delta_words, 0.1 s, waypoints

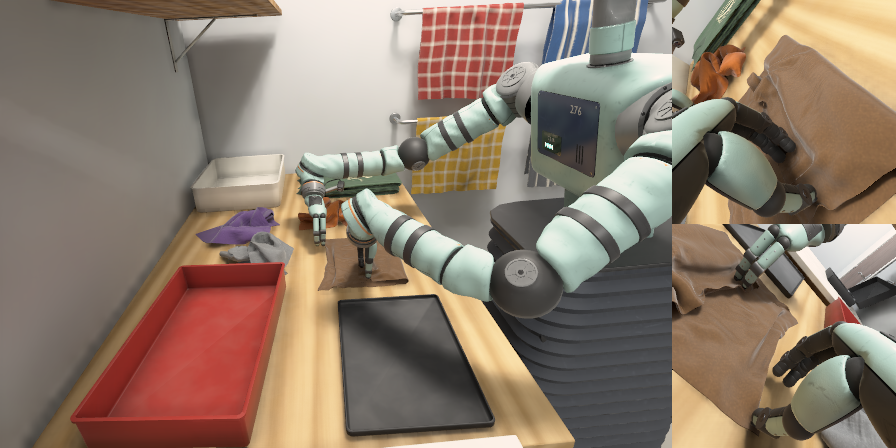R -61 460 885, 1 97 -24, 5 -24 -97, 32, tips 13 17 105, 18 62 105, 3 62 105. L 46 463 743, 0 100 0, 6 0 -100, 33, tips 13 -17 104, 18 -62 105, 4 -62 105. Base. Camera 1258, -2 43 90, 100 5 0

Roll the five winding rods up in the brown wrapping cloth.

R down 2 tipaway 0 open 2t500498500i500499500m500500501 L right 1 close 1t500499500i500500500m500501500 B500500500
